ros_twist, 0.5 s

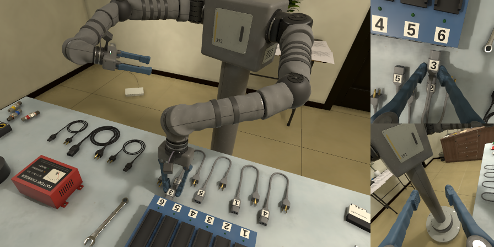R 462 -146 289, -79 55 -28, 60 78 -17, 60. L 684 209 46, 16 6 -98, 34 -94 0, 24. Camera 1011 527 667, -60 -51 -61, -66 75 3

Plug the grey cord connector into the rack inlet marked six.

right_twist: {linear: {x: 0.000, y: 0.000, z: 0.000}, angular: {x: 0.00, y: 0.00, z: 0.00}}
right_gripper: {position: 0.060}
left_twist: {linear: {x: 0.022, y: 0.005, z: 0.001}, angular: {x: -0.02, y: 0.00, z: 0.00}}
left_gripper: {position: 0.000}
